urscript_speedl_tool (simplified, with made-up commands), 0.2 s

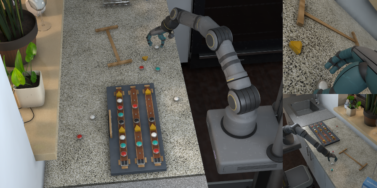R 32 1443 1723, 1 100 0, -93 1 36, 42, tips 13 12 104, 20 67 105, 5 67 105. Base. Camera 1481, -2 72 69, 100 3 0

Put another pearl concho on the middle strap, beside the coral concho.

speedl(in_tool([-0.040, 0.006, 0.005, 0.01, -0.01, 0.14]), a=5)
rq_move(121)
set_thumb([0.000, 0.000, 0.000])
set_index([0.000, 0.000, 0.000])
set_middle([0.000, 0.000, 0.000])
set_base([0.000, 0.000, 0.00])
